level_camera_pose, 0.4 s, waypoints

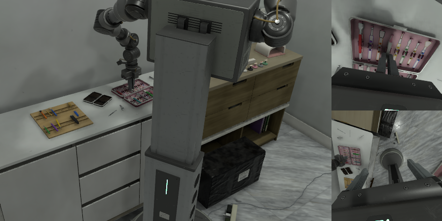R 312 556 1660, 0 100 0, 91 0 -41, 110. L -137 1033 1829, 0 100 0, 71 0 70, 7. Base. Camera 1828, 3 54 84, 100 -6 0
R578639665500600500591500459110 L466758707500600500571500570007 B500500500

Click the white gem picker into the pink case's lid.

L466759707500600500571500570022
